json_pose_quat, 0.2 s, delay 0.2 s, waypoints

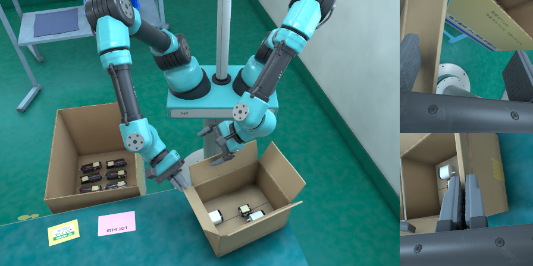R 641 -138 216, 54 63 -56, 38 -77 -51, 4. L 515 -56 243, 4 -77 -63, -81 -40 43, 94. Camera 1226 -61 1119, -66 -2 -75, -2 100 -2
{"right": {"position": [0.641, -0.138, 0.216], "rotation": [0.325, -0.878, -0.087, -0.341], "gripper": 0.004}, "left": {"position": [0.515, -0.056, 0.243], "rotation": [0.372, 0.808, -0.404, 0.211], "gripper": 0.094}}

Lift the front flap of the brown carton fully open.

{"right": {"rotation": [0.317, -0.878, -0.087, -0.347], "gripper": 0.000}, "left": {"position": [0.489, -0.068, 0.231], "rotation": [0.339, 0.808, -0.422, 0.233]}}
